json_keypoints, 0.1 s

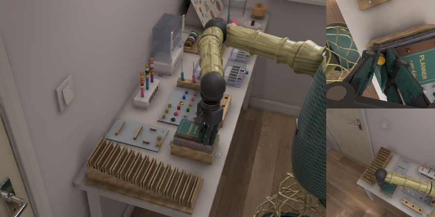R 497 33 121, 0 1 -100, 77 -64 -1, 13. Base. Camera 425 1062 1091, 17 -75 -64, -97 -23 1
{"arm": {"points": [497.0, 32.1, 241.2, 483.7, 43.5, 121.3, 509.3, 22.3, 121.1]}, "base": [0.0, 0.0, 0.000]}

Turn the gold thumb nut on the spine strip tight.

{"arm": {"points": [497.8, 32.5, 240.0, 492.3, 42.8, 120.2, 501.0, 24.4, 119.9]}, "base": [-0.1, -0.1, 0.000]}
